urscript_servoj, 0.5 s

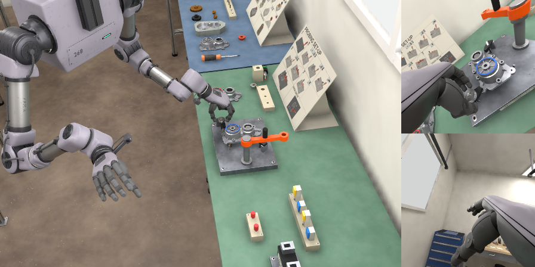R joints 2 25 129 146 50 -109, 569 -331 465, 88 -15 -44, 32 -50 80, 96, tips 15 -12 123, 26 105 124, 5 106 125, -16 106 122, -40 102 103. L joints -29 10 107 -23 -53 59, 294 380 81, 1 -1 -100, -74 -67 0, 36, tips 15 -21 124, 23 -72 125, 5 -72 125, -11 -40 66, -27 -38 59. Torso joints 681. Base. Camera 1238 -794 1333, -51 56 -66, 78 63 -7
servoj([0.0358, 0.4386, 2.2504, 2.5505, 0.8720, -1.8990]) # right
rq_move(0) # right
set_thumb([0.015, -0.012, 0.123]) # right
set_index([0.026, 0.105, 0.124]) # right
set_middle([0.005, 0.106, 0.125]) # right
set_ring([-0.016, 0.106, 0.122]) # right
set_little([-0.040, 0.102, 0.103]) # right
servoj([-0.5118, 0.1667, 1.8618, -0.3955, -0.9251, 1.0237]) # left
rq_move(160) # left
set_thumb([0.015, -0.021, 0.124]) # left
set_index([0.023, -0.072, 0.125]) # left
set_middle([0.005, -0.072, 0.125]) # left
set_ring([-0.011, -0.040, 0.066]) # left
set_little([-0.027, -0.038, 0.059]) # left
set_torso([0.681])
set_base([0.000, 0.000, 0.0000])

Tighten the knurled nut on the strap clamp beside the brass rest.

servoj([0.0355, 0.4392, 2.2506, 2.5515, 0.8722, -1.8989]) # right
servoj([-0.3986, 0.0496, 1.7892, -0.6003, -1.2017, 1.3783]) # left
rq_move(159) # left
set_middle([0.005, -0.073, 0.125]) # left
set_little([-0.027, -0.038, 0.058]) # left
set_base([0.000, 0.000, -0.0004])
